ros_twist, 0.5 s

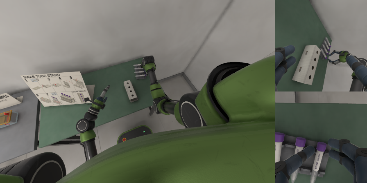R 618 -319 60, -4 -15 -99, -99 -9 6, 24, tips 0 -20 144, 12 21 146, -12 21 146. L 443 75 225, 75 -48 -45, 17 -52 84, 93, tips 0 56 146, 12 -55 146, -12 -54 147. Base. Camera 91 -23 832, 42 -16 -89, -36 -93 0

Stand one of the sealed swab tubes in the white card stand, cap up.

right_twist: {linear: {x: 0.001, y: 0.001, z: -0.002}, angular: {x: 0.00, y: 0.00, z: 0.00}}
right_gripper: {position: 0.030}
right_thumb: {thumb_x: 0.000, thumb_y: 0.000, thumb_z: 0.000}
right_index: {index_x: 0.000, index_y: 0.000, index_z: 0.000}
right_middle: {middle_x: 0.000, middle_y: 0.000, middle_z: 0.000}
left_twist: {linear: {x: 0.000, y: 0.000, z: 0.000}, angular: {x: 0.00, y: 0.00, z: 0.00}}
left_gripper: {position: 0.093}
left_thumb: {thumb_x: 0.000, thumb_y: 0.000, thumb_z: 0.000}
left_index: {index_x: 0.000, index_y: 0.000, index_z: 0.000}
left_middle: {middle_x: 0.000, middle_y: 0.000, middle_z: 0.000}
cmd_vel: {linear: {x: 0.000, y: 0.000}, angular: {z: 0.000}}
